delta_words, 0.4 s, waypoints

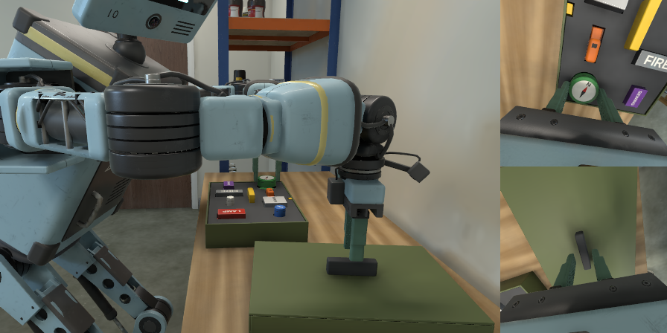R 170 258 523, 1 100 0, -5 0 -100, 31. L 50 260 961, 0 100 0, -100 0 -8, 51. Base. Camera 341, 0 23 97, 100 -1 0

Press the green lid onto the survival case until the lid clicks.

R down 25 near 1 L down 9 away 1 close 2 B500500500
